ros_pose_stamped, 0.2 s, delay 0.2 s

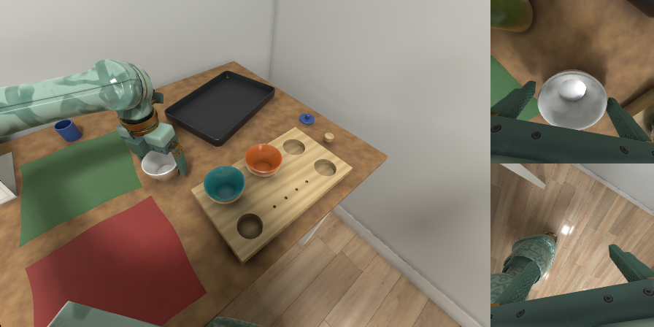R 312 -477 266, 0 0 -100, 0 -100 0, 110. L 466 284 46, -1 0 -100, -14 -99 0, 110. Base. Head 11 51. Camera 196 15 442, 61 12 -78, 20 -98 0
right_pose: {position: {x: 0.3117, y: -0.4769, z: 0.2659}, orientation: {x: 1.000, y: 0.000, z: -0.001, w: 0.000}}
right_gripper: {position: 0.1100}
left_pose: {position: {x: 0.4662, y: 0.2838, z: 0.0456}, orientation: {x: 0.998, y: -0.070, z: -0.002, w: 0.002}}
left_gripper: {position: 0.1100}
base: {forward: 0.0000, left: 0.0000, turn_left: 0.000}
head: {pan: 0.199, tilt: 0.899}

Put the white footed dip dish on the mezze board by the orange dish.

right_pose: {position: {x: 0.3118, y: -0.4770, z: 0.2658}, orientation: {x: 1.000, y: 0.000, z: 0.000, w: 0.000}}
left_pose: {position: {x: 0.4661, y: 0.2835, z: 0.0394}, orientation: {x: 0.998, y: -0.070, z: -0.002, w: 0.003}}
